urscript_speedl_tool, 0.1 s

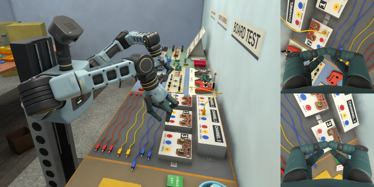R 87 384 625, 40 91 8, 76 -28 -59, 0, tips 19 -4 109, 19 8 109, -19 17 131, -19 -17 131. L 125 387 1002, 32 94 -9, -93 30 -21, 0, tips 19 4 109, 19 -8 109, -19 -17 131, -19 17 131. Base. Camera 539, -1 43 90, 100 1 0

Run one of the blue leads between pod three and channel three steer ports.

speedl(in_tool([-0.153, -0.055, 0.012, 0.27, -0.51, -0.49]), a=5) # right
rq_move(255) # right
set_thumb([0.000, 0.000, 0.000]) # right
set_index([0.000, 0.000, 0.000]) # right
set_middle([0.000, 0.000, 0.000]) # right
set_ring([0.000, 0.000, 0.000]) # right
speedl(in_tool([-0.029, 0.034, 0.035, -0.15, -0.26, 0.35]), a=5) # left
rq_move(255) # left
set_thumb([0.000, 0.000, 0.000]) # left
set_index([0.000, 0.000, 0.000]) # left
set_middle([0.000, 0.000, 0.000]) # left
set_ring([0.000, 0.000, 0.000]) # left
set_base([0.000, 0.000, 0.00])
